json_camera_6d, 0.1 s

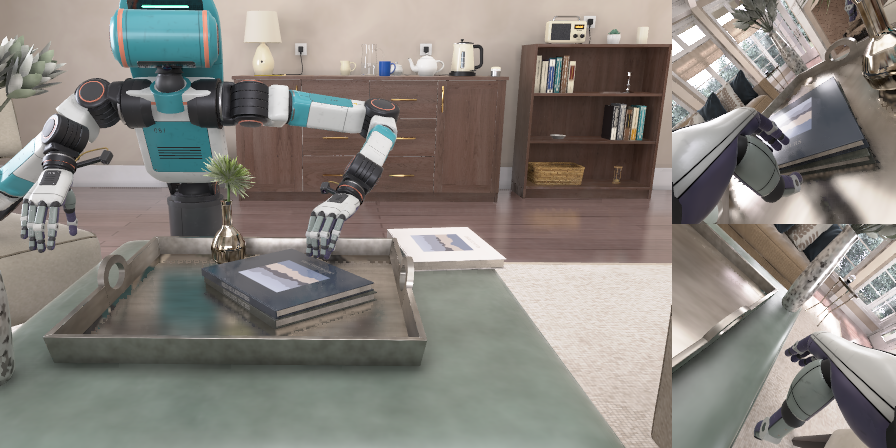R -553 27 1212, 0 97 26, -1 26 -97, 93, tips 15 -10 122, 21 103 119, 4 105 123, -13 105 119, -28 102 98. L -34 59 1269, -17 98 -5, 47 13 88, 44, tips 15 -18 122, 21 -77 123, 4 -77 123, -13 -78 120, -28 -79 107. Camera 912, 0 -97 -26
{"right": {"position": [-0.553, 0.027, 1.212], "rotation": [1.000, 0.005, -0.008, -0.009, 0.258, -0.966], "gripper": 0.093, "thumb": [0.015, -0.010, 0.122], "index": [0.021, 0.103, 0.119], "middle": [0.004, 0.105, 0.123], "ring": [-0.013, 0.105, 0.119], "little": [-0.028, 0.102, 0.098]}, "left": {"position": [-0.034, 0.059, 1.269], "rotation": [-0.867, -0.127, 0.481, 0.467, 0.128, 0.875], "gripper": 0.044, "thumb": [0.015, -0.018, 0.122], "index": [0.021, -0.077, 0.123], "middle": [0.004, -0.077, 0.123], "ring": [-0.013, -0.078, 0.120], "little": [-0.028, -0.079, 0.107]}}

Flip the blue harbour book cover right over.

{"right": {"position": [-0.553, 0.027, 1.212], "rotation": [1.000, 0.005, -0.008, -0.009, 0.259, -0.966], "gripper": 0.093, "thumb": [0.015, -0.010, 0.122], "index": [0.021, 0.103, 0.119], "middle": [0.004, 0.105, 0.123], "ring": [-0.013, 0.105, 0.119], "little": [-0.028, 0.102, 0.098]}, "left": {"position": [-0.046, 0.064, 1.261], "rotation": [-0.872, -0.124, 0.473, 0.459, 0.126, 0.879], "gripper": 0.044, "thumb": [0.015, -0.018, 0.122], "index": [0.021, -0.077, 0.123], "middle": [0.004, -0.077, 0.123], "ring": [-0.013, -0.078, 0.119], "little": [-0.028, -0.080, 0.107]}}
